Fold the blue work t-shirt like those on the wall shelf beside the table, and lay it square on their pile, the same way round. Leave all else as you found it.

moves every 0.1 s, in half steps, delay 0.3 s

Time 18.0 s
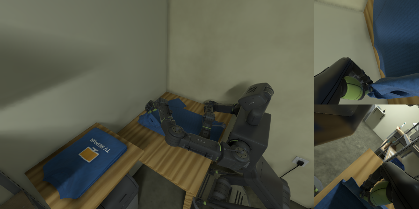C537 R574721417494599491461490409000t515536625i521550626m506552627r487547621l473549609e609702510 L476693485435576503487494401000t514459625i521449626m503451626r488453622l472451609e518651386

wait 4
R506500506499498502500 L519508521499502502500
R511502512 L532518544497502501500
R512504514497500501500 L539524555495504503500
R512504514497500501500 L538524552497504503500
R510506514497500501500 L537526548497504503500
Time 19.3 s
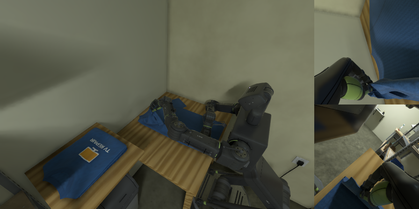C537 R576723421493599489461487409000t515536625i521550626m506552627r487547621l473549609e615703513 L486700498434575503484490402000t514459625i521449626m503451626r488453622l472451609e522655399

R510506509 L529534539497504503500
R508506509499500502500 L527534534497504503500
R506506506497500501500 L526534531499504504500e524540535
R506506506497500501500 L522534528499504504500e524546531
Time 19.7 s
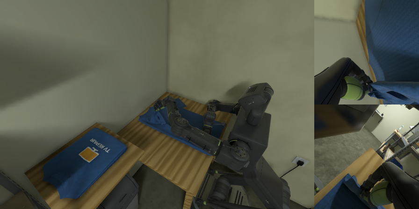C537 R578724424491599487462485409000t515536625i521550626m506552627r487547621l473549609e620705516 L493707508433574503482488402000t514459625i521449626m503451626r488453622l472451609e528658409

R506508506497500501500e514502502 L519534525497504503500e527544532
R505508504e519502506 L516534522497504503500e529540528
R505506504497500501500 L515534518497504501500e527540526
R503506503 L512530514497504501500
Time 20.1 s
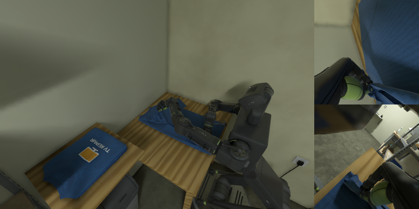C537 R580726426490599486462483409000t515536625i521550626m506552627r487547621l473549609e625706518 L498715516431572503479485403000t514459625i521449626m503451626r488453622l472451609e534666417

R502508501499498502500 L510532509497504503500
R502506501499498502500 L507524504
R503504499497500501500 L504520501499502502500
R501502498 L504516501499502502500
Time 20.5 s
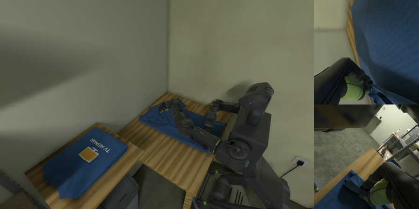C537 R580728427489598484463481409000t515536625i521550626m506552627r487547621l473549609e629706519 L501723521430572503477482404000t514459625i521449626m503451626r488453622l472451609e540674423

R501502498 L503512499499502502500
L501506498
hold
hold
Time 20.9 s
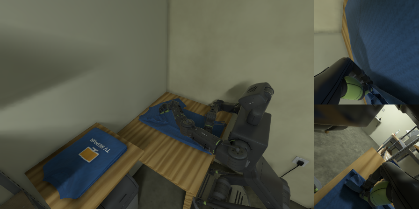C537 R581729427488598483463479409000t515536625i521550626m506552627r487547621l473549609e631707519 L502728522429570504476480405000t514459625i521449626m503451626r488453622l472451609e543677425

hold
hold
L499496496
R499500496 L498496493
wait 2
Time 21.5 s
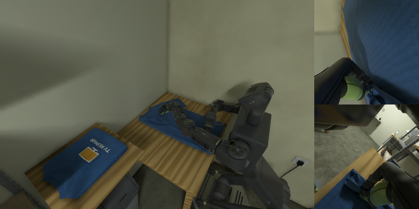C537 R581729427488598483463480409000t515536625i521550626m506552627r487547621l473549609e631707519 L502729522429570504475480405000t514459625i521449626m503451626r488453622l472451609e543677425

hold
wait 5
R500500500t503532486i498482492r500501501l500501500 L502498501t504471486i498519492m502509495r500499500l500499500
R501500503503500499500t502518492i500497499m498499497r499508502l499506501 L504498501t503485493i500505498m501499498r499493500l498494501
R503498505t500497498i500512500m498508498r499521502l498518501 L505498504503500499500t501507499i500487501m501485499r499482502l498482501
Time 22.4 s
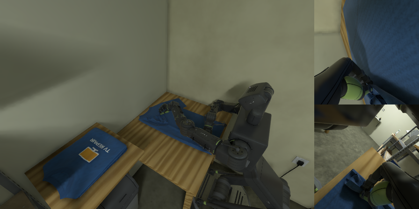C537 R581729427488598483463480409000t515536625i521550626m506552627r487547621l473549609e631707519 L502729522429570504475480405000t514459625i521449626m503451626r488453622l472451609e542677424

R503498505503498499500t500485499i500522500m498519499r500521500l500525500 L505496504t500520500i500477501m500477499r499473502l500477500
R503498505503498499500t500480501i499521499m500517500l501519499 L505496504504500499500t501523501i499480500m501480500r500480500l501481499
R503498505503500499500t500484501m500514500r501507498 L505496504t500517500i499486498m500488500r501491498
R503498503504500499500t500494500i500505499r500505499l501504499 L506498502t500506500i499496499r501497498l501495499
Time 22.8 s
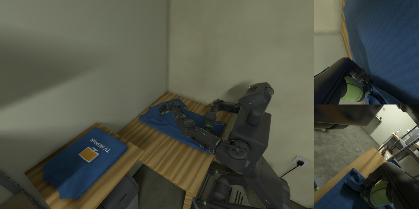C537 R581729428489598484463481409004t515537623i521556626m504556625r486560623l471560610e631706519 L502729523429570504475481405002t515460623i521444626m504443625r487442623l470440610e543678425

R503498503505498497500m500503500 L506498502502502501500l501498500
R503500503t500501500i500499500r500503500l500501500 L506498502504502499500t500499500
R503500505503500499500 L504498501
R503498505503500499500 L505496504
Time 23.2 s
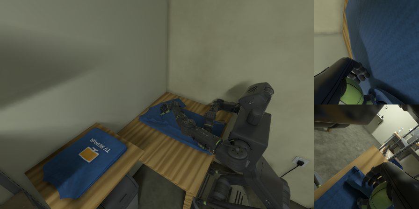C537 R581729430490599486464484408039t515520624i521574625m504573625r487572621l472575609e631705520 L504729524429570506475483405039t515481624i521426625m504427625r487427622l472425609e544678426

R503496505503500499500 L507496504504500501500
R504492508505498497500 L507492504506500500500
R506486508506498496500 L505486504506500500500
R504476508506498496500 L505474504504500499500
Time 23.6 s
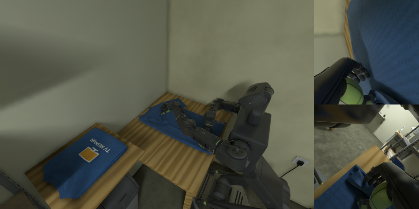C537 R582729431492599488464486408038t515520624i521573625m504573625r487574621l472576609e631704521 L504729526429571508474485405038t515480624i521427626m504427625r487426622l473424609e545678426

R504468508505498497500 L505464504504500499500
R504458506505498497500 L505456504504500499500
R503454503505500497500 L504454501504500499500
R502454501 L503452499
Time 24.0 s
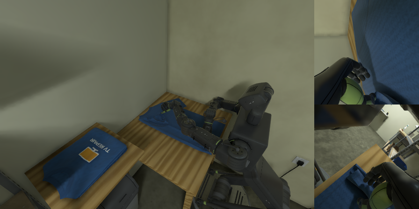C537 R583727434494599491465490407038t515520624i521573625m504573625r487574621l472576609e630701522 L505727527430570510474488404038t515480624i521427626m504427625r487426622l473424609e544677426

R502460501 L503458497
R501474498 L501474496
R501490498
hold
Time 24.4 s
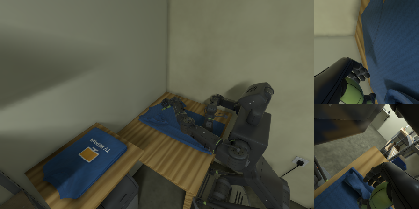C537 R583716435496600494465493407038t515520624i521573625m504573625r487574621l472576609e626695523 L506716528430570512474491404038t515480624i521427626m504427625r487426622l473424609e543673425

hold
R500500494503498497500 L494494487502494492500t500506500i500494500m500494500r500494500l500494500
R500500487506498496500 L487488477502486486500t500509500i500491500m500491500r500491500l500491500
R499498485508498496500 L481486469504482482500e480486483
R499498485510498495500 L481488467504480480500
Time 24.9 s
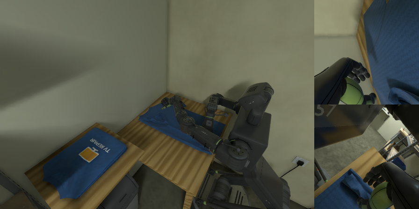C537 R584714435496600494465493407038t515520624i521573625m504573625r487574621l472576609e625693523 L506714528430570512474491404038t515480624i521427626m504427625r487426622l473424609e542672425

R501498484508496494500 L479488466502478480500
R501500484508496494500 L480490464503478478500
R501500484510498495500 L479492462504478476500
R500500481511498493500 L476492458504476476500
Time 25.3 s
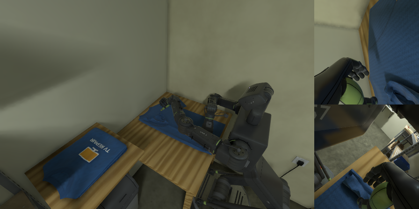C537 R583714433499600499467499406038t515520624i521573625m504573625r487574621l472576609e618691521 L503713522438578506486496401055t515488624i521418626m504418625r487417622l472416609e538669421

R500498479511498493500 L476494458504476476500
R502500482511498493500 L477496459504476476500
R502500482508496494500 L478498457504474476500
R502500482508496494500 L477500459505476477500
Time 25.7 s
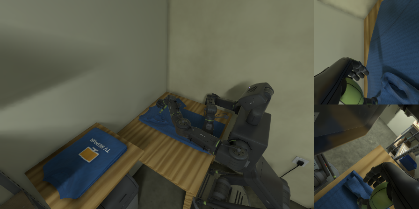C537 R583715430504600506469507405038t515520624i521573625m504573625r487574621l472576609e610689517 L498712514453588498503499400056t515488624i521418626m504418625r487417622l472415609e533669417

R502500482508498494500 L479508460507478477500
R502502482508498494500 L479514460507478477500e478506465
R504508482 L481518460507478479500e479508468
R505516485 L484518463506480481500
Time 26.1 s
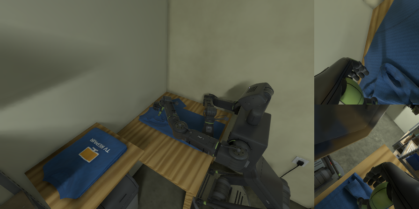C537 R584715427509599513472515405038t515520624i521573625m504573625r487574621l472576609e603686512 L493712506471595494521501402056t515488624i521418626m504418625r487417622l472415609e528669411

R504520487 L488522467506482481500
R504524489500500500500 L488524471505486485500
R502530492 L492536480503492490500
R503534499 L500546494
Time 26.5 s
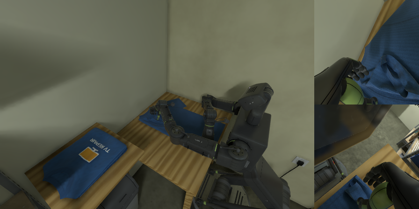C537 R584716424512598517473519406038t515520624i521573625m504573625r487574621l472576609e599686509 L490716498485599496535501406056t515488624i521418626m504418625r487417622l472415609e523672403

R503530503 L505542504
R504520506 L511532510
R510512509 L520518515
R512508514 L527510519501498503500
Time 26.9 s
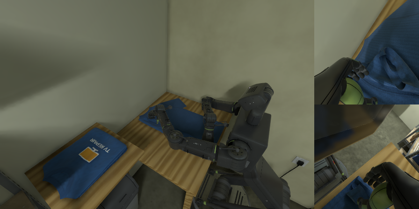C537 R584724422512598517473520406038t515520624i521573625m504573625r487574621l472576609e600690508 L488725493496600498543500410056t515489624i521418626m504418625r487417622l472415609e522677399

R513506519503498499500 L533502528
R514504521506496496500 L538498531502500501500
R516502522508496494500 L540496532
R516500522508496494500 L538498531501500503500
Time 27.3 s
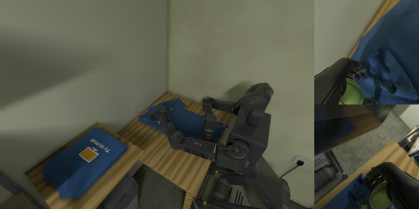C537 R586727424512598517473520406038t515520624i521573625m504573625r487574621l472576609e603692510 L492730497495600499544501410056t515489624i521418626m504418625r487417622l472415609e523680402

R517500525508496494500 L538498531503500503500
R517500525508496494500 L540498532e517492525
R517498525507494492500 L541498530502500501500e519494527
R515498524507494492500 L538496531502500501500e522498528
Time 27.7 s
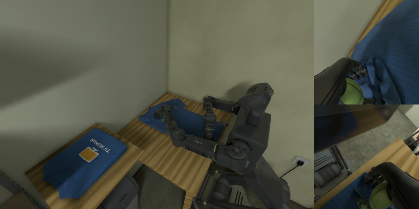C537 R589728429515596522477525406038t515520624i521573625m504573625r487574621l472576609e605691512 L500730504494600499544502410056t515489624i521418626m504418625r487417622l472415609e527680407

R514498521508496494500 L538498531502500501500
R515496519508496494500 L538498531
R513496519506496494500 L539498529504500501500
R512496516506496494500 L538496527504500501500
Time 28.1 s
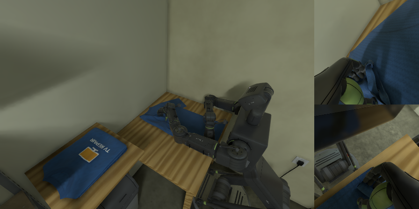C537 R593728435519594527482531407038t515520624i521573625m504573625r487574621l472576609e607689515 L508730511494600501544504410056t515489624i521418626m504418625r487417622l472415609e531679413

R509488518 L532488525505500504500
R507476517 L527478521509500505500
R498458518494504504500 L523458514513504506500
R487442521490508511500 L517442507513508506500
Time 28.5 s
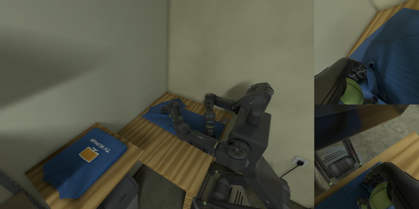C537 R596728440522592533486536408038t515520624i521573625m504573625r487574621l472576609e609687516 L516730518493600503543506410056t515489624i521418626m504418625r487417622l472415609e536679418

R469430526484512516500 L510428503513510504500
R457430528482514515500 L506426500513512504500e480468485
R469456517490510511500 L501454496e487476489
R489484503 L501484496502504501500
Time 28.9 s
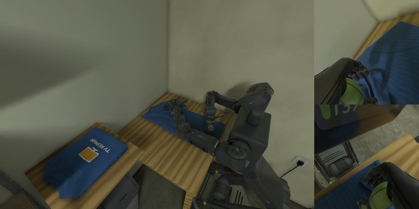C537 R595719445520594529483532407038t515520624i521573625m504573625r487574621l472576609e614683521 L521722522489599511540515410056t515489624i521418626m504418625r487417622l472415609e535677418

R499498497500500500500
hold
hold
R502500494499500502500t500504500i500496500m500496500r500496500l500496500 L502500501498506506500t500493500i500505500m500506500r500506500l500505500
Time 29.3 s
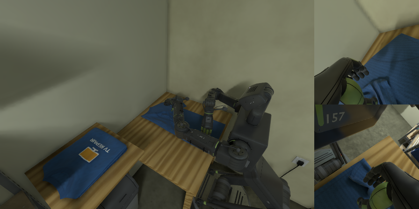C537 R589710449513597520474523406038t515520624i521573625m504573625r487574621l472576609e619679525 L522712523488598517535521409056t515489624i521418626m504418625r487417622l472415609e532672416

R503504490497500501500t500508499m500498500 L503502503498512512500t500487500i500511500m500512500r500512500l500511500
R506506489496500501500t500503500m500497500 L503504505498516514500t500487500i500512500m500512500r500512500l500511500
R506508489495500503500t500509498i500496499m500498499 L503504505498518514500t500498500i500502500m501500500r500505500l500505500
R504508489496498505500t500498500i501500500m499500500 L504506506497518516500t501489498i500506498m500502499r500504500l500504500
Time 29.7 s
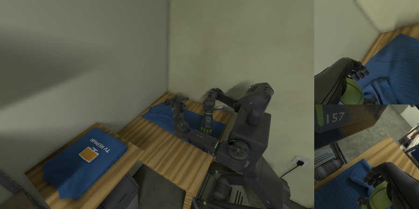C537 R589710448513597519474522406036t515521624i521572625m504573625r487573621l472575609e619680525 L522712523487598517533521408054t515488624i521419626m504419625r487418622l472416609e533672416

R506506489497498503500i500501500m500499500 L504506506496520518500t500499500i500503500m500501500
R506508489495498503500 L504506508496520518500t501488497i500510498m500506499
R504508487494500504500 L504506508496522518500t499502501i500501501m500503501
R506508487494500504500 L504506508496522520500t500495499i500502499m500501500
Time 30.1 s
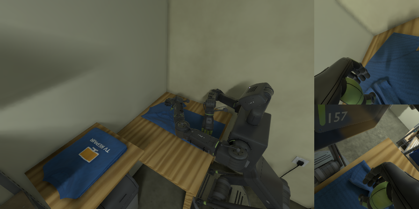C537 R589712446511598516474519405025t515529623i521567625m504570625r487570621l472572609e621682525 L522714525478596517518521404035t515477624i521428625m504426625r487429622l472427609e534673417

R506508487495498503500 L502508507496522520500t501487497i500505499m500503499
R504510487495498503500 L504508506496522518500t500503501i500498500m500501500
R506510487495500503500 L504508506496522518500
R506508489495500503500 L503506505496520518500m500499501
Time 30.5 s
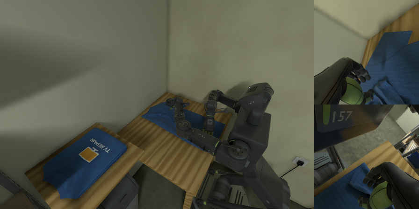C537 R591714444508599512474514404030t515524624i521569625m504569625r487570621l472572609e622685525 L522716527467593519499519402024t515471623i521434625m504431625r487431622l472429609e535673419

R506508489494498504500 L504506506496520518500
R506508489495498503500 L504506506497520516500
R504506489495500503500 L503506505497518516500
R503506490497500503500 L503504505498516514500
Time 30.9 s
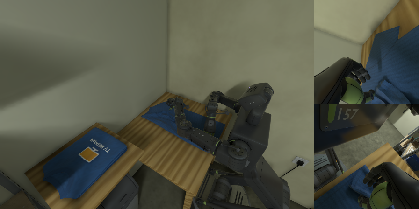C537 R591717442506599509475510404030t515524624i521569625m504569625r487570621l472572609e624687525 L522718529458588522481515403026t515473624i521432625m504432625r487431622l472429609e537674420

R505508491497498503500 L503506503496514511500
R502522492 L502520501498508508500
R501536496 L501536498
R500540500 L501540496
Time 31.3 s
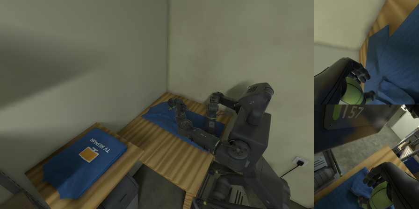C537 R592718440504600505475506403030t515524624i521569625m504569625r487570621l472572609e626690525 L523719531451584525468510406027t515474624i521432625m504432625r487431622l472429609e539675422

R499534497 L501534496
R499524496 L501522498e507510504
R501516496 L501516498e507506504
R501510498 L501508496e503504503
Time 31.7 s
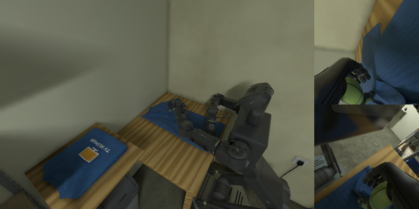C537 R592725439503600504476505403030t515524624i521569625m504569625r487570621l472572609e629694524 L523726532449582526463507408027t515474624i521432625m504432625r487431622l472429609e540679422

R501506498 L501504496e502502501
hold
hold
hold
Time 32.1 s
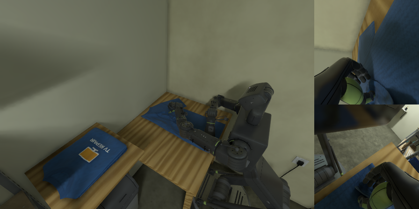C537 R592730439503600504476505403030t515524624i521569625m504569625r487570621l472572609e630697524 L523730532449582527463507408027t515474624i521432625m504432625r487431622l472429609e541680423

R501500498t500504500i500496500m500496500r500495500l500495500 L499500496t500494500i500503500m500505500r500505500l500505500
hold
R499500496i500496500m500496500r500495500l500495500 L499500496i500504500m500505500r500505500l500505500
Rt500503500i500496500m500496500r500495500l500495500 Lt501495500i500504500m500505500r500506500l500506500
Rt500503500i500496500m500496500r500495500l500495500 L499498496t501495500m500505500r500505500l500506500
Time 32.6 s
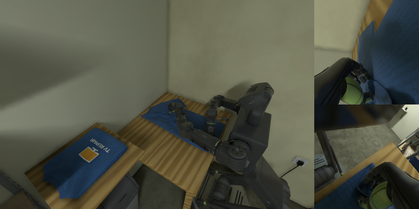C537 R592730439503600504476505403027t515526624i521568625m504567625r487568621l472569609e631697524 L523731532449582527463507408023t515472624i521433625m504434625r487434622l472431609e541680423

Ri500496500m500496500r500495500l500495500 L500498494t501495500i500504500m500505500r500506500l500506500
Rt500503500i500495500m500495500r500495500l500495500 Lt501494500i500504501m500505500r500506500l500506500
R501500496t500503500i500495500m500495500r500495500l500495500 L499498496t501494500m500505500r500506500l500506500
Rt500503500i500495500m500495500r500495500l501495500 Lt501494500i500505500m500505500r500506500l501506500
